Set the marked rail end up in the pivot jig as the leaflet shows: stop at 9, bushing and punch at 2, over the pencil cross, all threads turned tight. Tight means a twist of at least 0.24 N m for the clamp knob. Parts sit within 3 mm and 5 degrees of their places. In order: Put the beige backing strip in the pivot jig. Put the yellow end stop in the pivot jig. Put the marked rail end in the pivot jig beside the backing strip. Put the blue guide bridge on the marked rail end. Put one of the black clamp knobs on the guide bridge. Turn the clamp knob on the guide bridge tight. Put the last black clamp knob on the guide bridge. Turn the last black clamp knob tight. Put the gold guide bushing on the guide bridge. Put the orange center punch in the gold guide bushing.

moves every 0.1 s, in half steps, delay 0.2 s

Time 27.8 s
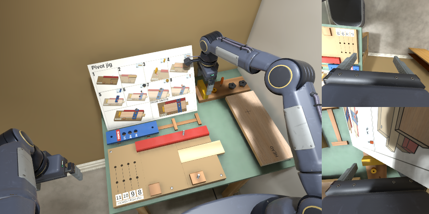C555 R539684409500600500477500597110e578604344 L417653291500600500403500477110e463557240

R503532499
R503520499
R501506498
hold
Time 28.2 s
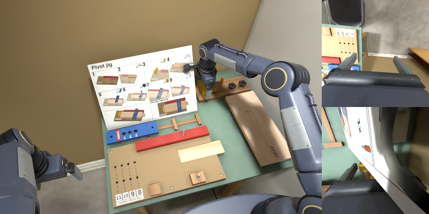C555 R539692409500600500477500597110e577608345 L417653292500600500403500477110e463557240

hold
R501498498502500501460
R501498498500500500460
R501498498500500500460
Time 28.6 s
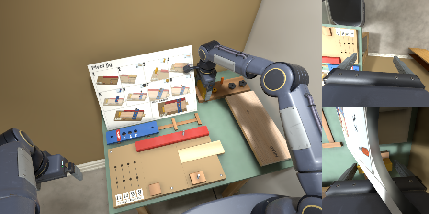C555 R539693409500600500477500597110e577608345 L417653292500600500403500477110e463557240

R501498498
R502498497500500500460
R503498499500500500490
R503494499500500500490
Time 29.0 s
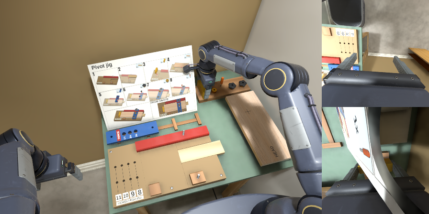C555 R539693409500600500477500597090e577608345 L417653292500600500403500477110e463557240

R501470498500500500490
R502442497
R503424490
R505422480
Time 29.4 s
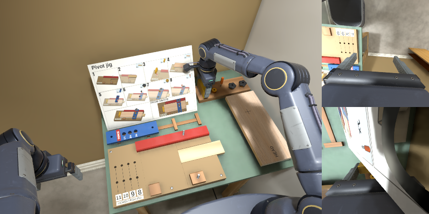C555 R539690409500600500477500597090e577607345 L417653292500600500403500477110e463557240

R510440450
R512458418
R513474398
R507482392500500500500
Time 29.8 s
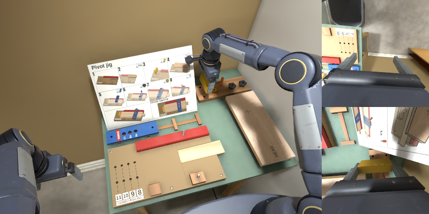C555 R540676402500600500477500597090e581596340 L417653292500600500403500477110e463557240

R487488391
R465490397
R441494408
R426496418
